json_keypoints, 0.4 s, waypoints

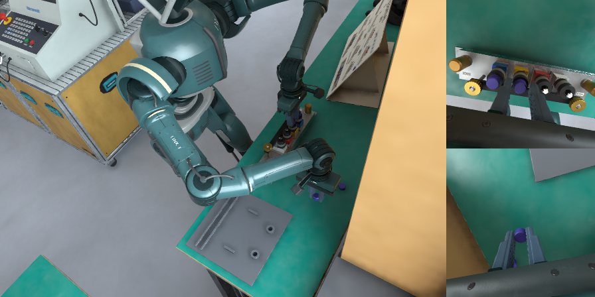R 522 -157 58, 1 0 -100, -99 12 -1, 19. L 358 59 116, 1 0 -100, -11 -99 0, 28. Base. Camera 669 -676 961, -43 48 -76, 86 49 -17
{"right": {"points": [520.5, -157.0, 178.0, 540.8, -158.9, 58.2, 502.2, -154.4, 57.9]}, "left": {"points": [357.1, 59.5, 235.7, 355.7, 35.8, 115.7, 360.9, 83.1, 115.7]}, "base": [0.0, 0.0, 0.000]}

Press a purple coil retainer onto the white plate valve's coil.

{"right": {"points": [478.8, -123.4, 258.0, 494.7, -124.7, 138.1, 464.1, -121.4, 138.0]}, "left": {"points": [355.6, 62.7, 247.7, 353.6, 38.7, 127.6, 359.1, 87.1, 127.7]}, "base": [0.3, -0.4, 0.000]}
